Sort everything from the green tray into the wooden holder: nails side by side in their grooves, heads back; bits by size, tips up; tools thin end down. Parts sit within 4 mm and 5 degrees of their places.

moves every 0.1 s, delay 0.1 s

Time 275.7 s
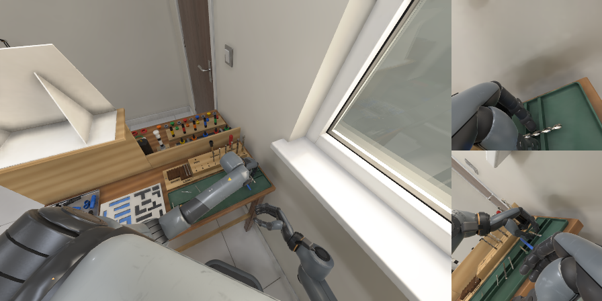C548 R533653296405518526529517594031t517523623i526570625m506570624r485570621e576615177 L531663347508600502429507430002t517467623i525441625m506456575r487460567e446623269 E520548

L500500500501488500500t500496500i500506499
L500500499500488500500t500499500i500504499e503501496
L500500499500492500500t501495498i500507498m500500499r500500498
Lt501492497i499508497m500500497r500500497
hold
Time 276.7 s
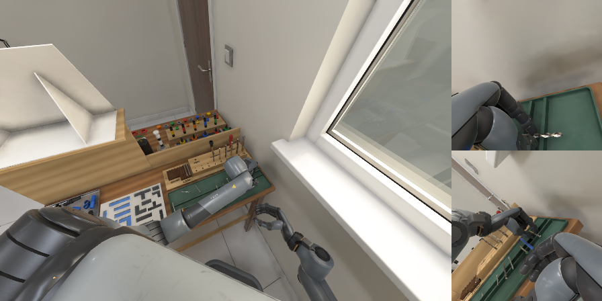C548 R533653296405518526529517594031t517523623i526570625m506570624r485570621e576615178 L531663347507600504443507418000t516463623i524447625m506456570r487460562e447623268 E520548

L498493497501502500500m500500497r500500497
L495490494504509499500
L492489491507517498500
L489488489509523498500t503492498m500500497r500499499
L487489488511527498500
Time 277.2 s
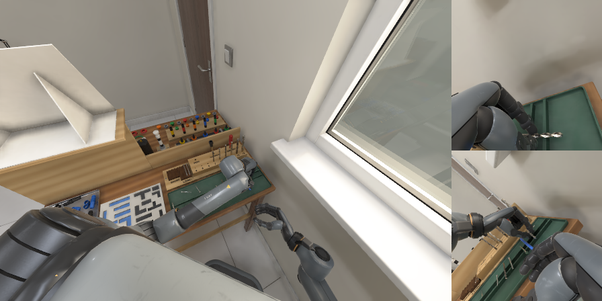C548 R533653296405517526529517594031t517523623i526570625m506570624r485570621e576615178 L529659345509599509433513427000t516463623i524447625m506456566r487460558e440623267 E520548

L487490488512528499500
L487491488512528500500m500499499r500499499
L486491488511529502500
L486492488511529503500
L486494489510528504500
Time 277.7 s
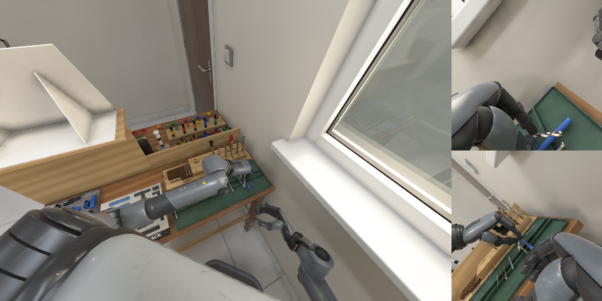C548 R533653296405517526529517594031t517523623i526570625m506570624r485570621e576615178 L522653339518596523406524474000t516463623i524447625m506455563r487458557e416611276 E520548

L486494490509527506500
L486494490509526507500
L487495490508526508500
L487496491507526509500
L486496491506527509500
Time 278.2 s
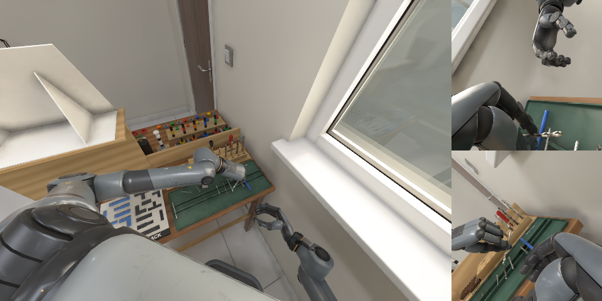C548 R533653296405517526529517594031t517523623i526570625m506570624r485570621e576615177 L515650333521593531405513527000t516463623i524447625m506455563r487458557e404590291 E520548

L486497491505527510500
L486498492504527511500
L485498492502528512500
L485498492501529513500
L486499493500529513500
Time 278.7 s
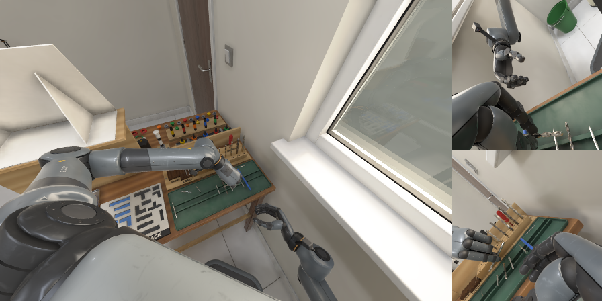C548 R533653296405517526529517594031t517523623i526570625m506570624r485570621e576615178 L507649328519594529430493571000t516463623i524447625m506455563r487458557e405577301 E520548

L486500493499529513500
L485502494498530513500
L485502494496530513500
L485503495495530512500
L485505496494530512500
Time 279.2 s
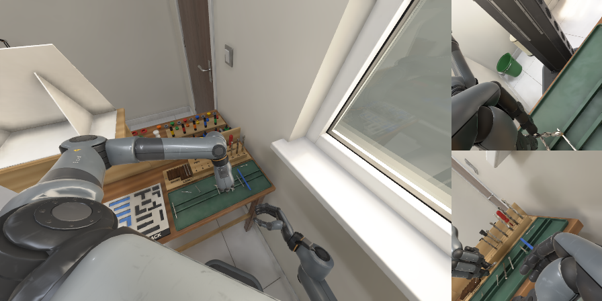C548 R533653296405518526529517594031t517523623i526570625m506570624r485570621e576615177 L498649323511598518480484597000t516463623i524447625m506455563r487458557e414576309 E520548

L485507497494530511500
L485508498493530510500
L484511500492529508500
L485513501492526507500
L487513503494521506500
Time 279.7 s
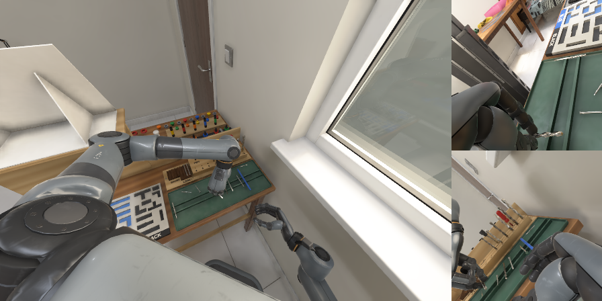C548 R533653296405518526529517594031t517523623i526570625m506570624r485570621e576615177 L489654321499600502537498593000t516463623i524447625m506455563r487458557e425578314 E520548

L489513503495516504500e513498506
L492511503497510502500e509494506
L494508503e504496503
Le501498501
hold
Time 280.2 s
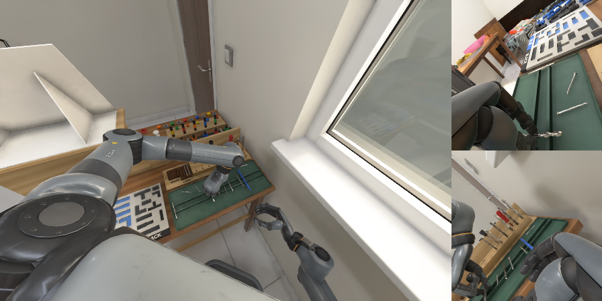C548 R533653296405518526529517594031t517523623i526570625m506570624r485570621e576615177 L484660322493600495559508580000t516463623i524447625m506455563r487458557e430577316 E520548

hold
L500501500
L500503500
L500504500t503491497r500499499
L500504500
